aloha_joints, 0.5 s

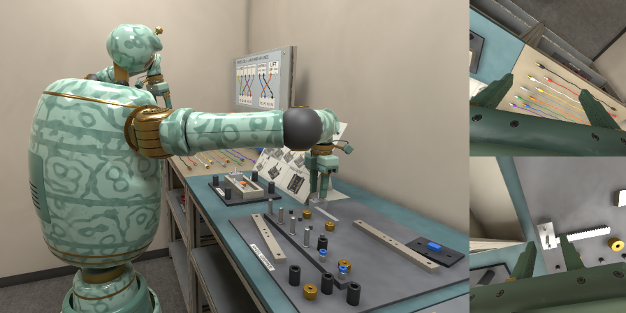R joints 110 58 -103 88 -117 102 18, 546 -375 67, 0 0 -100, -35 -94 0, 40. L joints 156 69 -107 127 158 -123 101, 379 299 273, 21 0 -98, -1 100 0, 110. Torso joints 250. Base. Camera -214 -864 388, 63 74 -24, 76 -65 0
[2.720, 1.212, -1.870, 2.224, 2.758, -2.147, 1.760, 1.00, 1.921, 1.012, -1.794, 1.536, -2.039, 1.779, 0.312, 0.36, 0.250, 0.000, 0.000, 0.000]

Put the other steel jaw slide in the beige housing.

[2.720, 1.211, -1.870, 2.223, 2.758, -2.147, 1.761, 1.00, 1.886, 1.009, -1.790, 1.535, -2.041, 1.742, 0.334, 0.36, 0.251, 0.000, 0.000, 0.000]
